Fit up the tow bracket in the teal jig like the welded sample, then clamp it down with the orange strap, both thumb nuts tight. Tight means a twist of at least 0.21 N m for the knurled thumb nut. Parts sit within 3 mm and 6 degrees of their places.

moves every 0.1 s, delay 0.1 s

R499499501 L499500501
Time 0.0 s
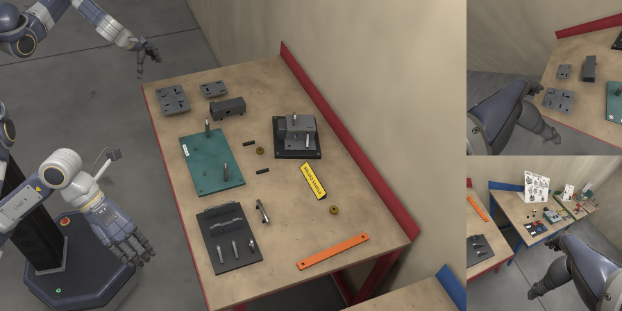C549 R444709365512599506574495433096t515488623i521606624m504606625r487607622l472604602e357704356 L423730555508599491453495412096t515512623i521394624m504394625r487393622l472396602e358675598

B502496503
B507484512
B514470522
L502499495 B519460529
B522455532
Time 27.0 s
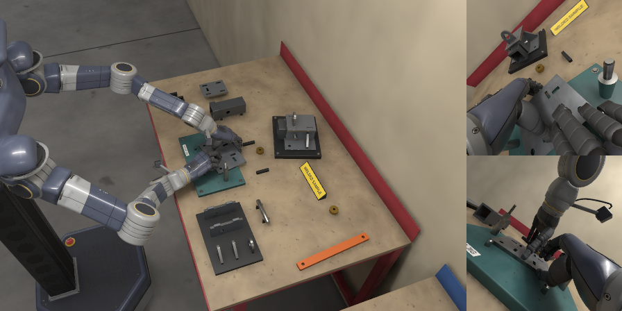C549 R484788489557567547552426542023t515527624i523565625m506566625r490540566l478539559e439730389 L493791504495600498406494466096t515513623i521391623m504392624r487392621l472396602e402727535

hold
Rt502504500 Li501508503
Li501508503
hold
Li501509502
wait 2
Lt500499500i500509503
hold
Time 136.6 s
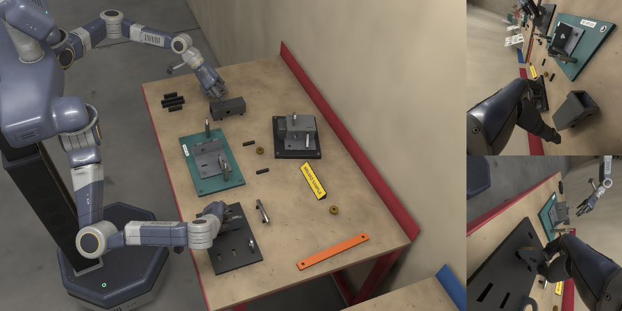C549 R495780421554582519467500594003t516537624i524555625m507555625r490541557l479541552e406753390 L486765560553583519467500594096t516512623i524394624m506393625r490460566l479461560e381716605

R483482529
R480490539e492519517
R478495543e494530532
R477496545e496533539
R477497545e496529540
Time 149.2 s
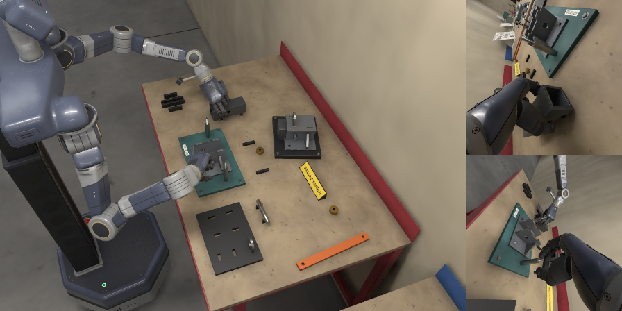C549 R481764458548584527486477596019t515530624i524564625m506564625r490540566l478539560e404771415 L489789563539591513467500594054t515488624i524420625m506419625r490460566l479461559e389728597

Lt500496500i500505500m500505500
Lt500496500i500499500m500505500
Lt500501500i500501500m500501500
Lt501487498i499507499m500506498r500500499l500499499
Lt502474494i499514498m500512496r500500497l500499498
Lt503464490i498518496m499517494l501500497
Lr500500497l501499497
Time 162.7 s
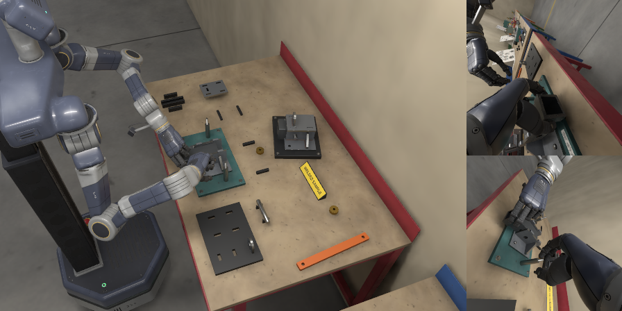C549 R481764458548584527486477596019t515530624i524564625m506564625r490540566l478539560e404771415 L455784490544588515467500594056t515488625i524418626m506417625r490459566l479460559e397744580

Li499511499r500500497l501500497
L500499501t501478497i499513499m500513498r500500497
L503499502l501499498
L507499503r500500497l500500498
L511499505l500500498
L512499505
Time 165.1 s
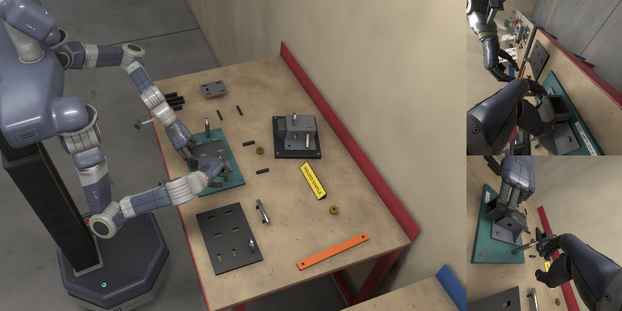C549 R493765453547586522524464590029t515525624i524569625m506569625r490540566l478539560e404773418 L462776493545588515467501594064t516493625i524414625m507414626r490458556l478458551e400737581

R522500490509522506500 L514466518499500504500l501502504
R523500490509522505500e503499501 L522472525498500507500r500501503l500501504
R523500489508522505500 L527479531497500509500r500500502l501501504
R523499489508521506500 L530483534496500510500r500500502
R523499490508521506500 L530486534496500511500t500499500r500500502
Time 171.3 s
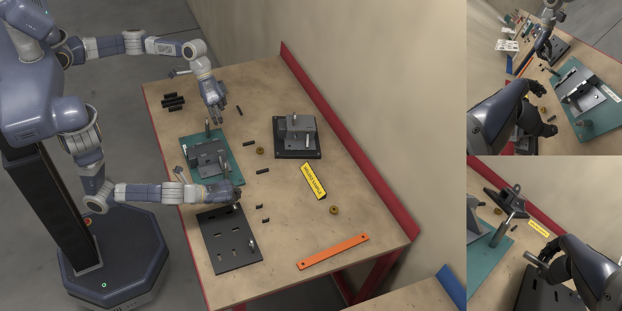C549 R498781446540590514585457531011t515532624i524558625m506558625r490543556l478542551e390778443 L484754519520598507467500594073t515497624i524409625m506409626r490460566l479461560e406721583

R471503538496499499500e470488551
R479505538496499499500e472485542
R485504533496500499500e476486529
R490503527497500499500e482489518
R494501522
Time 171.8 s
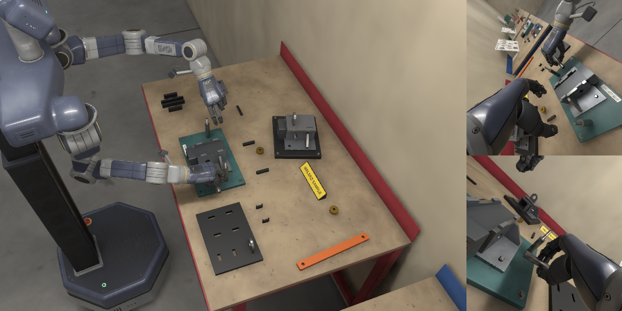C549 R486784464542591508584458534011t515532624i524558625m506558625r490543555l478542551e374772468 L484754519520598507467500594073t515497624i524409625m506409626r490460566l479461560e406721583

R496500515499499500500
R497500509
R498500504
hold
R499499500
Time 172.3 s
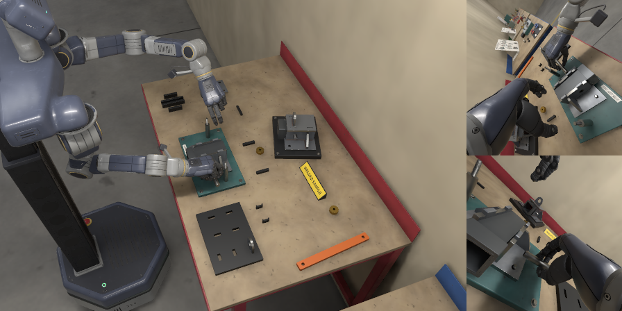C549 R484784470542591507584459535011t515532624i524558625m506558625r490543555l478542551e370769471 L484754519520598507467500594073t515497624i524409625m506409626r490460566l479461560e406721583

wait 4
R499500499
R499500499499501499500
hold
R499499499500500500500
R499499499
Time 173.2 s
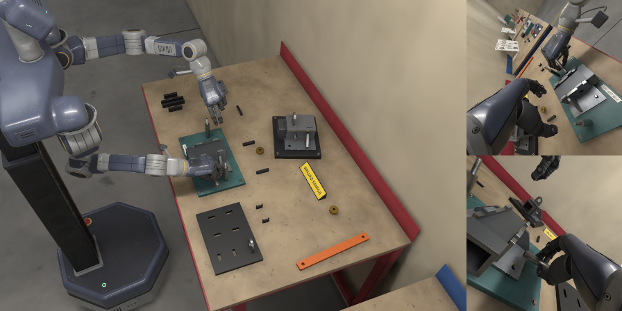C549 R485784470542590506584458535011t515532624i524558625m506558625r490543555l478542551e370769472 L484754519520598507467500594073t515497624i524409625m506409626r490460566l479461560e406721583

hold
hold
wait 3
R498498502498500499500
R497497505495500498500
R495496509491500496500
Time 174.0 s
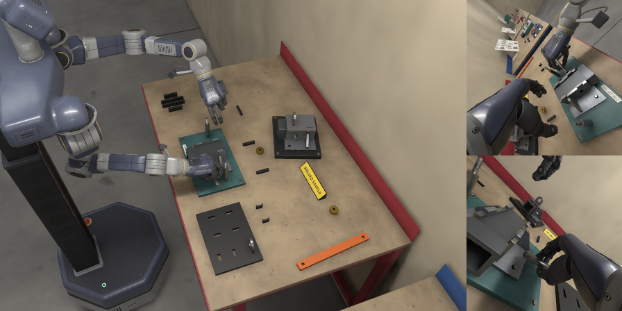C549 R484784471543590504583458536011t515532624i524558625m506558625r490543555l478542551e369769472 L484754519520598507467500594073t515497624i524409625m506409626r490460566l479461560e406721583

R494495512488500495500
R495494512487501495500e486486516
R495495512487501495500e487485517
R496496509490500496500e490487513
R497497507494500497500e493491509
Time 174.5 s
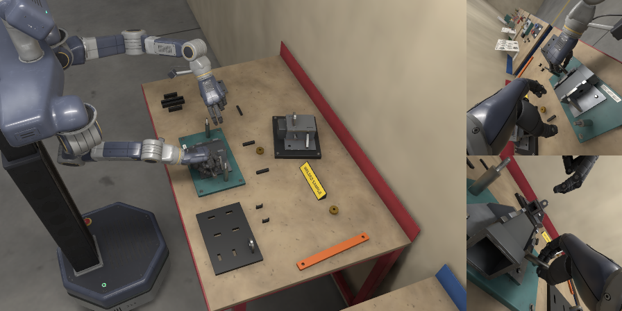C549 R482781477551584483580461545011t515532624i524558625m506558625r490543555l478542551e361761480 L484754519520598507467500594073t515497624i524409625m506409626r490460566l479461560e406721583

R497498504497500498500
R497499504
R498499503
R498499502
R498498501
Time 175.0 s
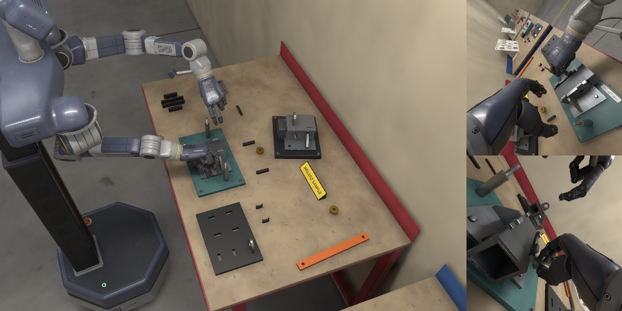C549 R482781479553583481579460546011t515532624i524558625m506558625r490543555l478542551e359759481 L484754519520598507467500594073t515497624i524409625m506409626r490460566l479461560e406721583

R499496500
R499496499501500501500
R499497499502500501500
R499498500504500501500
R499500500506500502500
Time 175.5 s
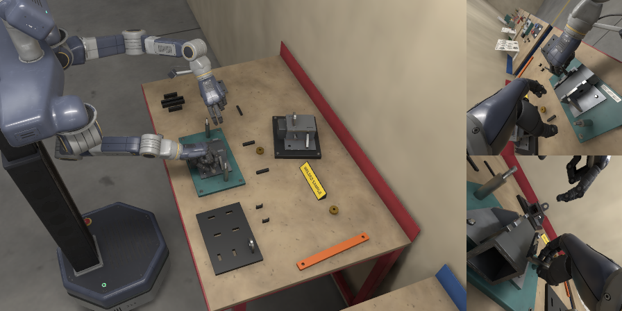C549 R481780479551584483580460545011t515532624i524558625m506558625r490543555l478542551e360759481 L484754519520598507467500594073t515497624i524409625m506409626r490460566l479461560e406721583

R499502498509500503500
R500503497512500504500
R500504497513500504500
R499504498513500504500
R499504499512500504500e508505497
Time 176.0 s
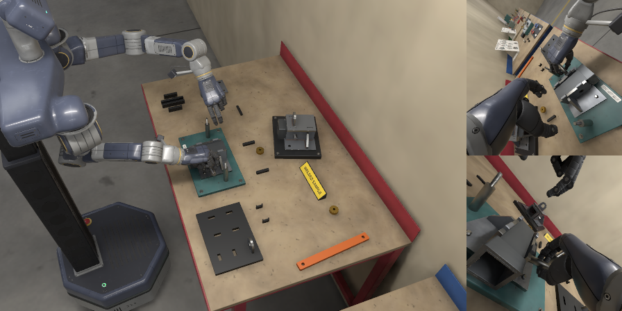C549 R482782479546589500583458537011t514532624i524558625m506558625r490543555l478542551e363763478 L484754519520598507467500594073t515497624i524409625m506409626r490460566l479461560e406721583

R499505499511500504500e508504499
R499505499510500504500
R499504499509500503500
R499501499505500502500
Rt502509498
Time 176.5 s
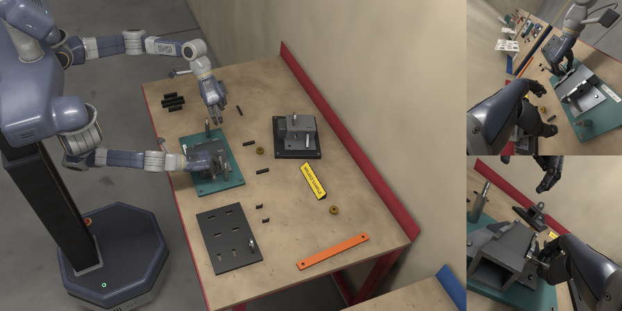C549 R481785479539590517586457529011t514532624i524558625m506558625r490543555l478542551e366766476 L484754519520598507467500594073t515497624i524409625m506409626r490460566l479461560e406721583

hold
hold
R498500502
R497500503
R497500504
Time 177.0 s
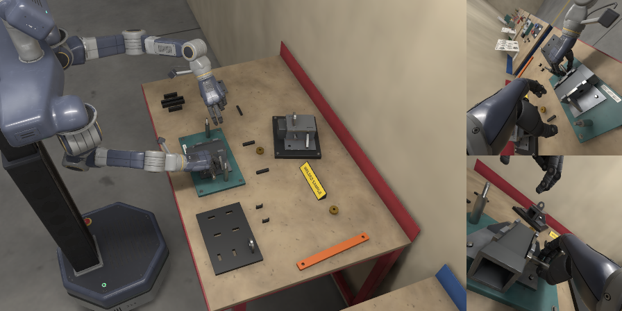C549 R481785480539590517586458529011t515532624i524558625m506558625r490543555l478542551e366766476 L484754519520598507467500594073t515497624i524409625m506409626r490460566l479461560e406721583

R498500503499500499500
R498500502
hold
hold
hold
R498499504
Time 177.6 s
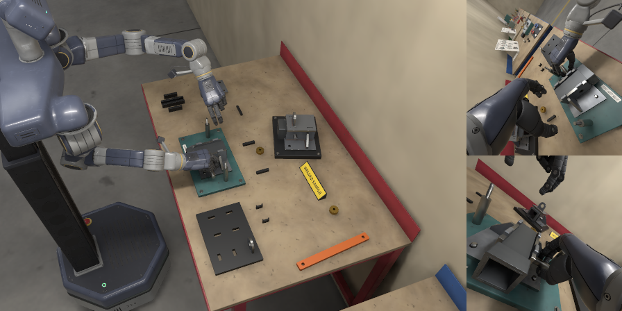C549 R481785481540590516585457529011t515532624i524558625m506558625r490543555l478542551e365765477 L484754519520598507467500594073t515497624i524409625m506409626r490460566l479461560e406721583

R496499508
R495499509
R496499508t500507498i499497499m500497499
R497500505t500502500i500499500m500499500
Rt500499500i500501500m500501500
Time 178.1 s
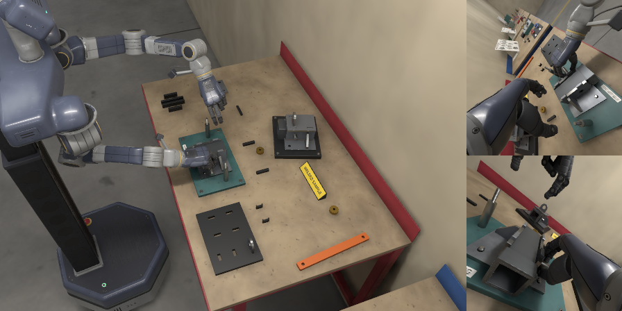C549 R479785485540590516585457529011t515532624i524558625m506558625r490543555l478542551e362763478 L484754519520598507467500594073t515497624i524409625m506409626r490460566l479461560e406721583

Rt500498500i500502500m500502500
Rt500497500i500503500m500504500
Rt500496500i500504500m500505500
R499499500t500497500i500504500
Rt500499500i500504500
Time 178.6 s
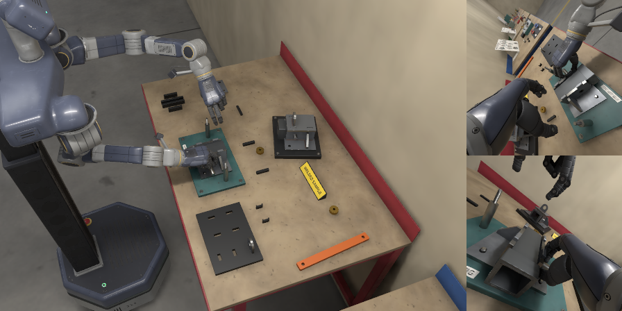C549 R479786485540590516585457529018t515528624i523561625m506562626r490543555l478542551e362763479 L484754519520598507467500594073t515497624i524409625m506409626r490460566l479461560e406721583

hold
hold
R499500499
R501500494
R502500488
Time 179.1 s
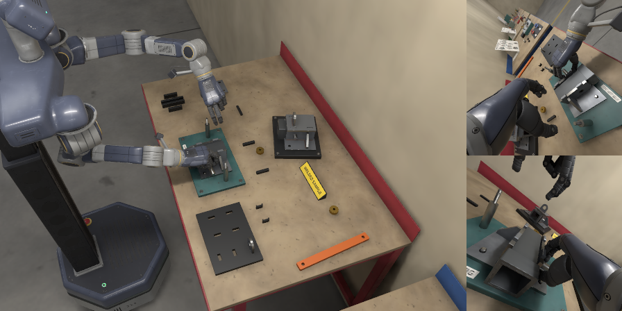C549 R479785485540590517585457529022t515527624i523565625m506564626r490543555l478542551e362763479 L484754519520598507467500594073t515497624i524409625m506409626r490460566l479461560e406721583

R503500481499500500500i500501500m500502500r500498504l500499503e509507495
R505500477
R505500474499500500500r500498507l501498506
R505500475r500500504l501499503
R504500480499500500500r500500504l500500503
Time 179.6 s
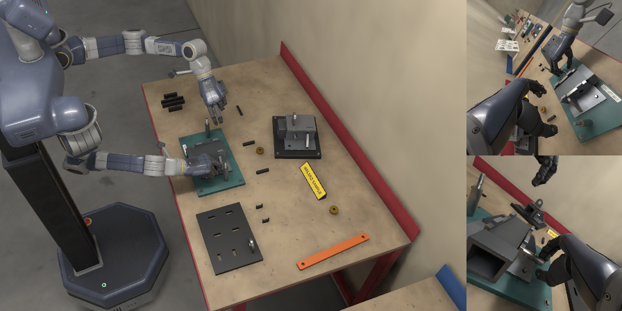C549 R482786473540591515585458530024t515527624i523566625m506566626r490541561l478540555e367767474 L484754519520598507467500594073t515497624i524409625m506409626r490460566l479461560e406721583

R502500486l500500502
R500500492r500500502
Rr500500502
Rl501500501
Rt500505500i500496500m500495500r500499502l501499502
Ri500495500m500494500
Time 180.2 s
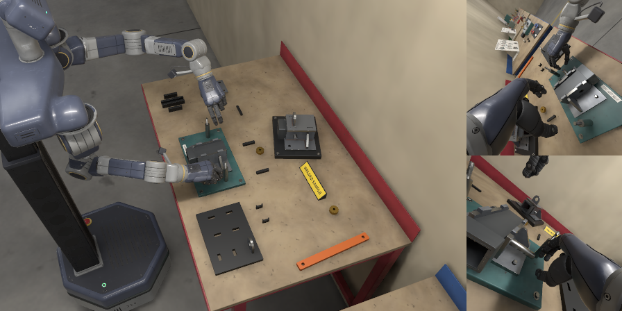C549 R483786468539591514585458530024t515527624i523566625m506566626r490541565l478540558e370770471 L484754519520598507467500594073t515497624i524409625m506409626r490460566l479461560e406721583

Rt500505500i500495500m500494500
Rt500505500i500495500m500494500
Rt500504500i500495500m500494500
Rt500505500i500495500m500494500
Rt500505500i500494500m500494499
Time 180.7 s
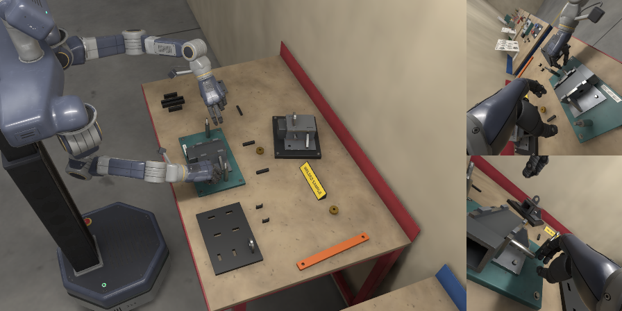C549 R483786468539591514586458530008t515534625i524559626m506557626r490540566l479539560e370770471 L484754519520598507467500594073t515497624i524409625m506409626r490460566l479461560e406721583

Rt500505500i500494500m500495499
Rt500505500i500495500
Rt500501500i500498500m500499500
Rt500506498i499496499m500497499r500500498l500500499
Rt501509497i499495498m500495498r500500497l501500497
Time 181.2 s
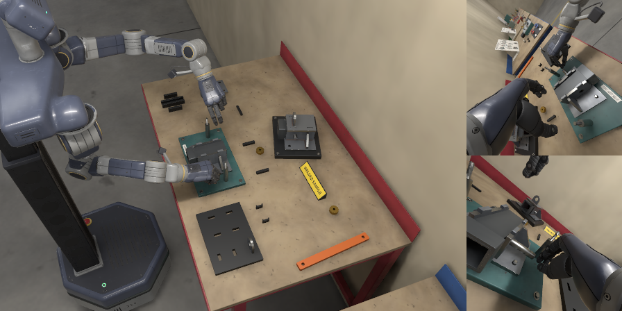C549 R483786468539591514586458530000t515540625i524551626m506551625r490540566l479539560e370770471 L484754519520598507467500594073t515497624i524409625m506409626r490460566l479461560e406721583

Rt501509497i499495498
Rt500504499i500498499m500498499r500500497l501500497
R499500503r500500497l500500497
R498500506500501499500l500501498
R496500509r500501498
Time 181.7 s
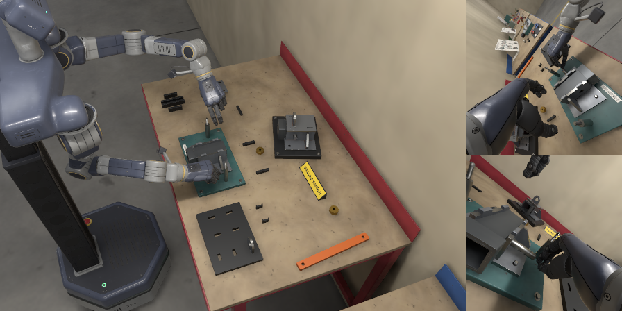C549 R483786469540591514586458530000t515541624i524550625m506550625r490540562l479539555e370770471 L484754519520598507467500594073t515497624i524409625m506409626r490460566l479461560e406721583

R495499512e494494509
R495499512e495494509
R496500511 L499499500
R496500508
R497500506
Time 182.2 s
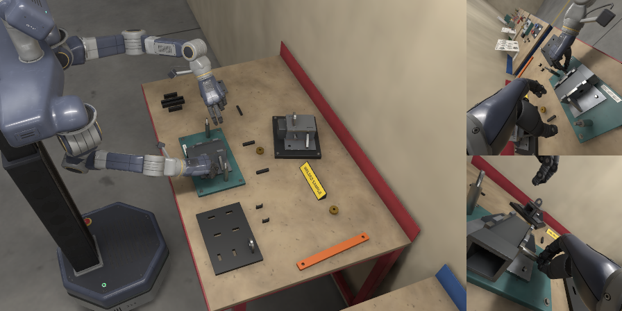C549 R481786475541590514585457529000t515541624i524550625m506550625r490541561l479540555e366766475 L484754519520598507467500594073t515497624i524409625m506409626r490460566l479461560e406721583

hold
hold
R499500498
R500499496
R500498497
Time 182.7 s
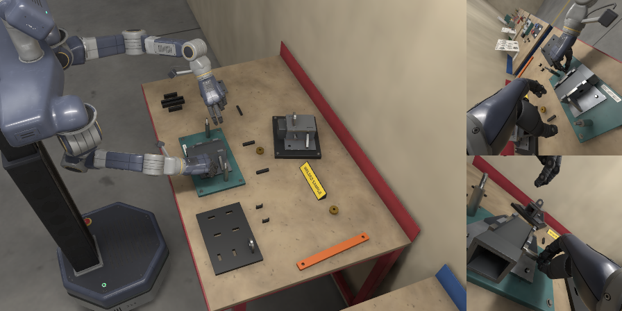C549 R481786475540590514585457530000t515541624i524550625m506550625r490541561l479540555e366766475 L484754519520598507467500594073t515497624i524409625m506409626r490460566l479461560e406721583

R499498500
R498499502
R498499503
R498499504
R497499504
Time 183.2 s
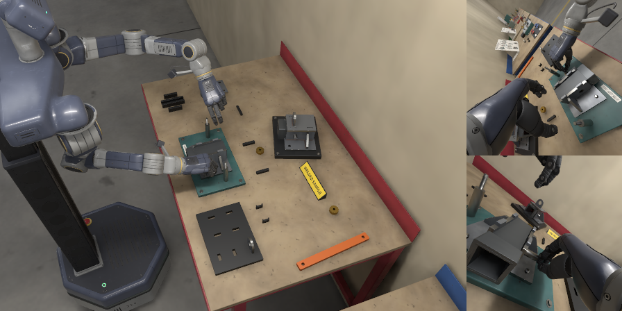C549 R481786476540590514585457530000t515541624i524550625m506550625r490541561l479540555e365766475 L484754519520598507467500594073t515497624i524409625m506409626r490460566l479461560e406721583

hold
R498500503
hold
hold
R499500499
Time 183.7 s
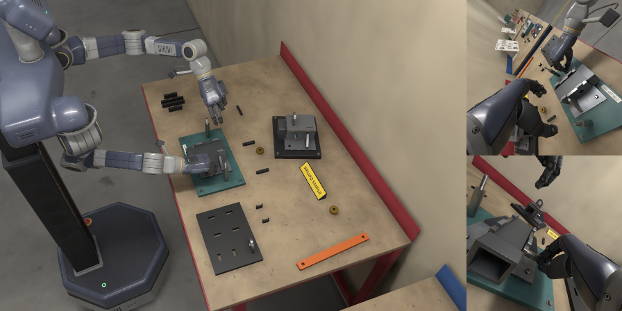C549 R481786476541590514586457529000t515541624i524550625m506550625r490541561l479540555e365765476 L484754519520598507467500594073t515497624i524409625m506409626r490460566l479461560e406721583

R500500496
hold
R499500500
hold
R500501501
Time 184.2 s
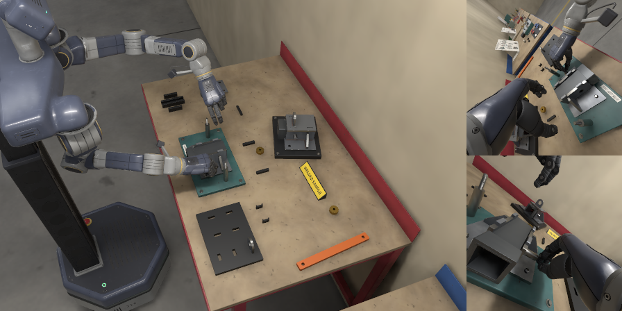C549 R481786476540590514585457530000t515541624i524550625m506550625r490541561l479540555e366766475 L484754519520598507467500594073t515497624i524409625m506409626r490460566l479461560e406721583

R500502500
R500502500
hold
hold
R499498498
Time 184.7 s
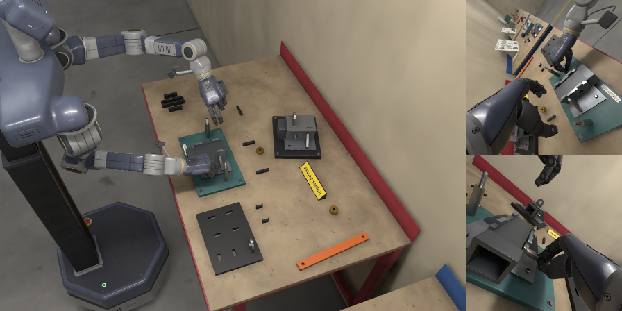C549 R481787476540590514585457530000t515541624i524550625m506550625r490541561l479540555e366766475 L484754519520598507467500594073t515497624i524409625m506409626r490460566l479461560e406721583

R499497497
R499497497
R498498499
R498499502
R498499503
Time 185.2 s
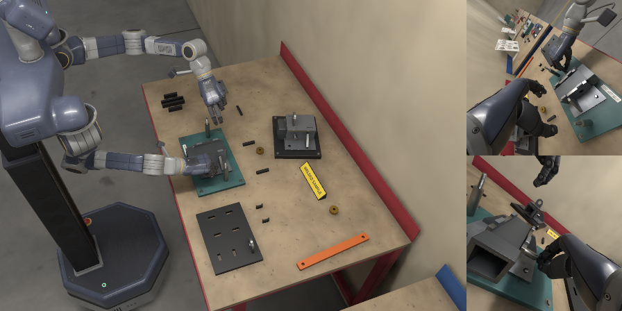C549 R481786475540590514585457530000t515541624i524550625m506550625r490541561l479540555e366766475 L484754519520598507467500594073t515497624i524409625m506409626r490460566l479461560e406721583

R497499504
R497499504
hold
R498500503
Re501498504
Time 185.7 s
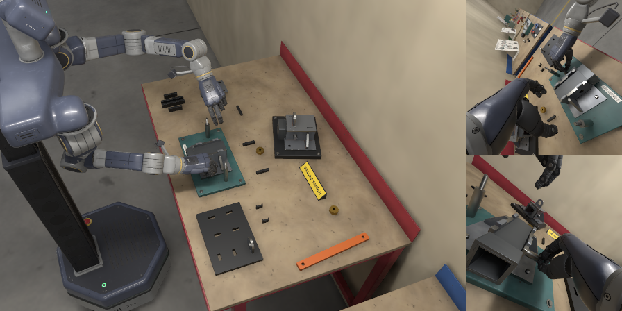C549 R481786476540590514586457529000t515541624i524550625m506550625r490541561l479540555e365766475 L484754519520598507467500594073t515497624i524409625m506409626r490460566l479461560e406721583

hold
hold
R499500499
R500499496
hold
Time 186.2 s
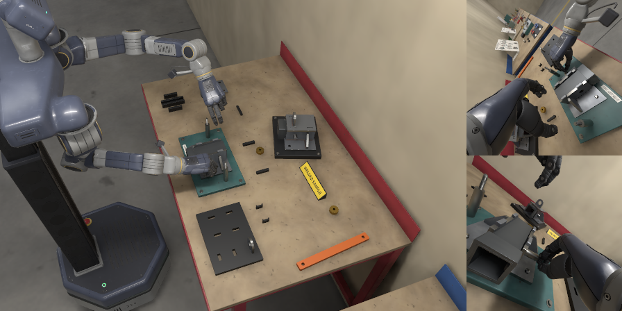C549 R481786476540590514585457530000t515541624i524550625m506550625r490541561l479540555e365765476 L484754519520598507467500594073t515497624i524409625m506409626r490460566l479461560e406721583

R499500500
hold
R498502500
R498502500
R498502500
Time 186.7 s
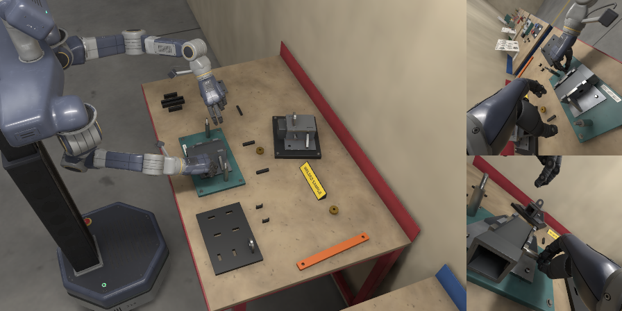C549 R481786476540590514585457530000t515541624i524550625m506550625r490541561l479540555e365766476 L484754519520598507467500594073t515497624i524409625m506409626r490460566l479461560e406721583

hold
hold
R500498498
R500497497
R500497498
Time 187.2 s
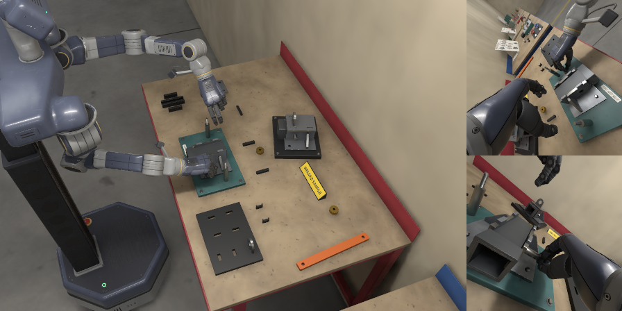C549 R481786475540590514585457530000t515541624i524550625m506550625r490541561l479540555e365766475 L484754519520598507467500594073t515497624i524409625m506409626r490460566l479461560e406721583

R500498500
R499498502
R498499503
R498499504
R498499504
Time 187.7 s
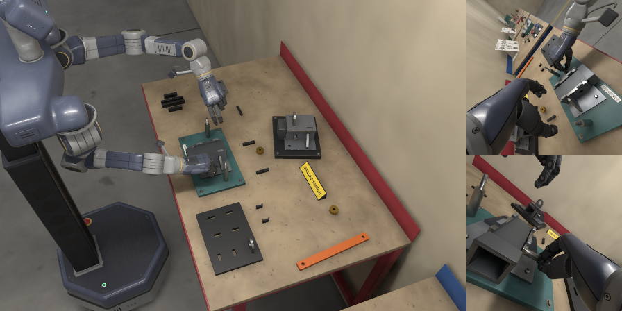C549 R481786476540590514586457530000t515541624i524550625m506550625r490541561l479540555e365766475 L484754519520598507467500594073t515497624i524409625m506409626r490460566l479461560e406721583

hold
R498500503
hold
hold
R499500499
R500500496
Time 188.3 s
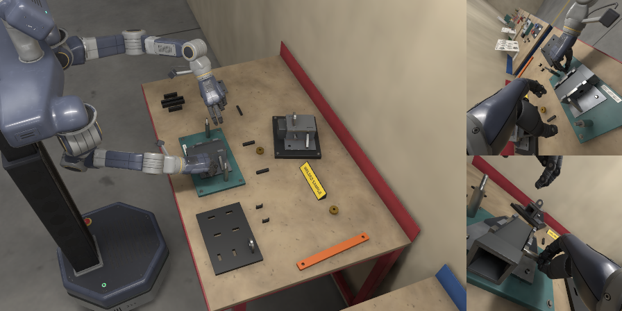C549 R481786476540590514586457529000t515541624i524550625m506550625r490541561l479540555e365765476 L484754519520598507467500594073t515497624i524409625m506409626r490460566l479461560e406721583

hold
R499499500
R499500501
R500501500
R501502501
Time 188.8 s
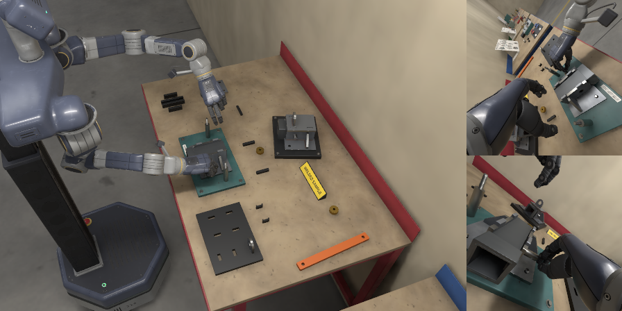C549 R481786476540590514585457530000t515541624i524550625m506550625r490541561l479540555e366766475 L484754519520598507467500594073t515497624i524409625m506409626r490460566l479461560e406721583

R501502501
R500502500
R499500499
R499498498
R500496497
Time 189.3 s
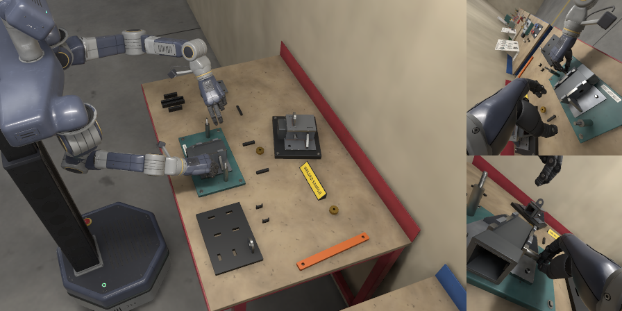C549 R482787476540590514585457530000t515541624i524550625m506550625r490541561l479540555e366766475 L484754519520598507467500594073t515497624i524409625m506409626r490460566l479461560e406721583

R499496497
R496498499
R496499502
R497499503
R498500504
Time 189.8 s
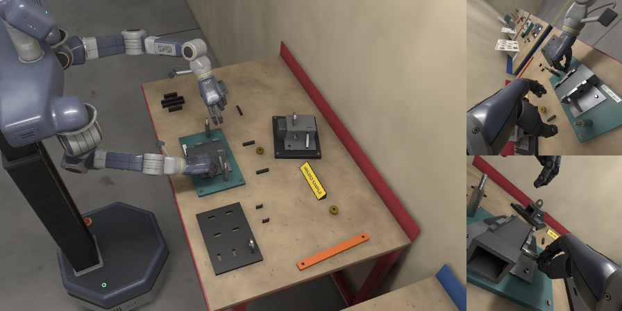C549 R481786476540590514585457530000t515541624i524550625m506550625r490541561l479540555e365766475 L484754519520598507467500594073t515497624i524409625m506409626r490460566l479461560e406721583

R498500504
hold
hold
hold
R499500499e503500502
R500500496
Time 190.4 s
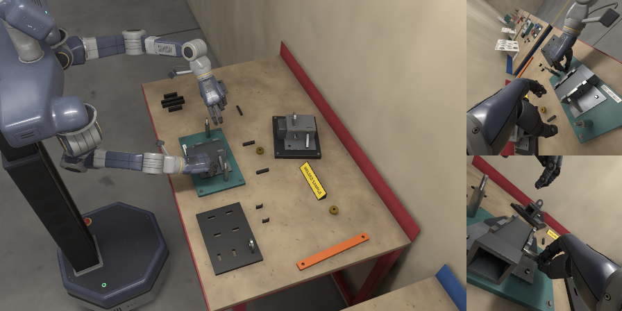C549 R481786476541590514586457529000t515541624i524550625m506550625r490541561l479540555e365766475 L484754519520598507467500594073t515497624i524409625m506409626r490460566l479461560e406721583

hold
R499500500
R498500500
R497501500
R497502499
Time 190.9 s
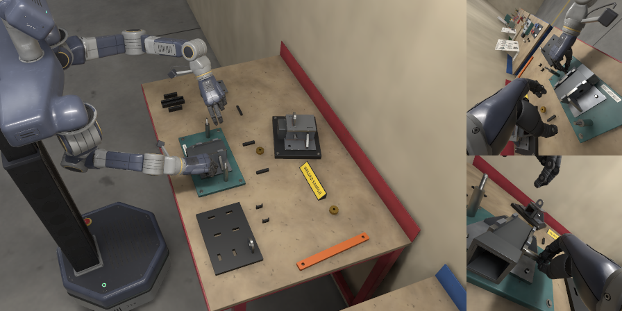C549 R481786476540590514585457530000t515541624i524550625m506550625r490541561l479540555e365766475 L484754519520598507467500594073t515497624i524409625m506409626r490460566l479461560e406721583

R497502499
R498501500
R499500500
R500498498
R500497497
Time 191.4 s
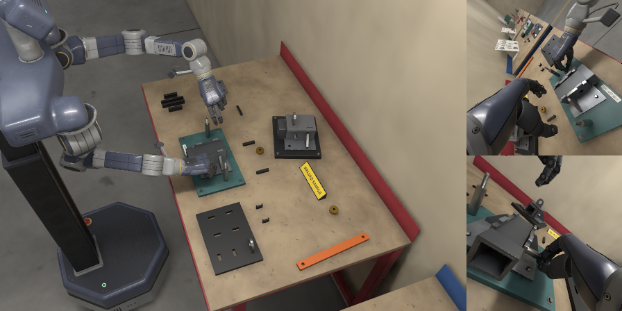C549 R480787475540590514585457530000t515541624i524550625m506550625r490541561l479540555e365765476 L484754519520598507467500594073t515497624i524409625m506409626r490460566l479461560e406721583

R501497499
R501497501
R500499502
R499499503
R498499504
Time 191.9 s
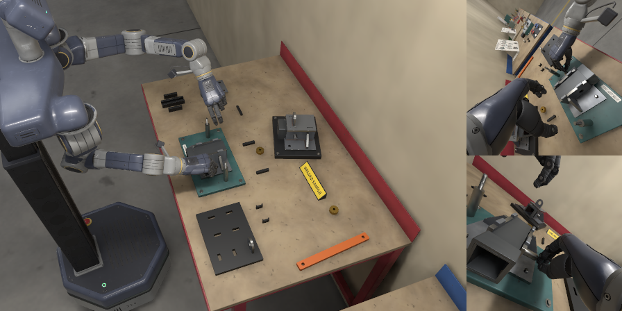C549 R481786476540590514585457530000t515541624i524550625m506550625r490541561l479540555e366766475 L484754519520598507467500594073t515497624i524409625m506409626r490460566l479461560e406721583

R497499504
hold
R498500503
hold
hold
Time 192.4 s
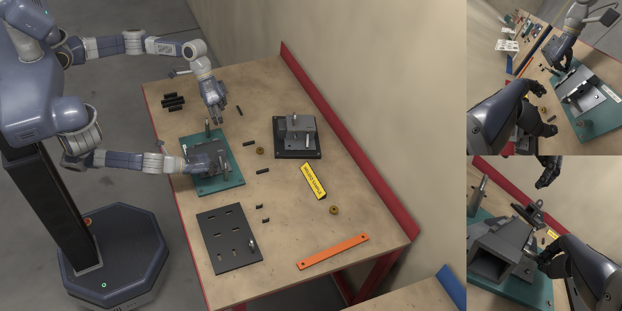C549 R481786476540590514586457529000t515541624i524550625m506550625r490541561l479540555e365765476 L484754519520598507467500594073t515497624i524409625m506409626r490460566l479461560e406721583

R499500500
R500500498
R500500496
R501499494
Rt500499499i500503500m500504500r500500501l500500501
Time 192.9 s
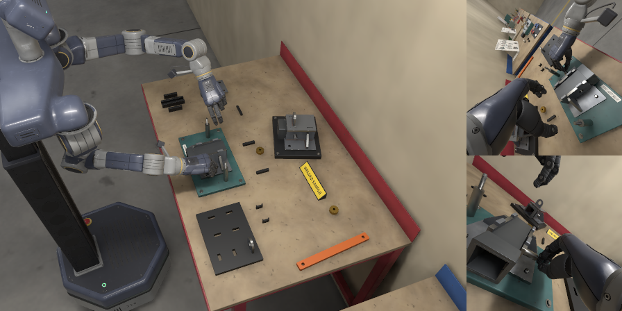C549 R481786475540590514585457530000t515541624i524550625m506550625r490541561l479540555e366766475 L484754519520598507467500594073t515497624i524409625m506409626r490460566l479461560e406721583

Rt500490500i501511501m500512501r500499503l500500503
R499500499t500484500i500516500m501518501r500498503
Ri500515500m500515500r500499503l500500503
Rt500491500i499510500r500500502
hold
